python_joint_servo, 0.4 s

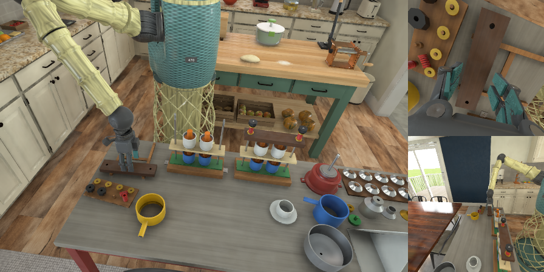R joints 128 41 18 119 -79 -40 -21, 618 -318 906, 0 0 -100, -97 25 0, 66. Torso joints 734. Camera 1343 -193 1674, -73 19 -66, 19 98 7
arm.servo_j([2.235, 0.710, 0.321, 2.069, -1.386, -0.695, -0.366])
arm.gripper.move(0.066)
torso.move(0.734)

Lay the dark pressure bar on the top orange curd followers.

arm.servo_j([2.175, 0.698, 0.322, 2.049, -1.436, -0.655, -0.329])
torso.move(0.735)
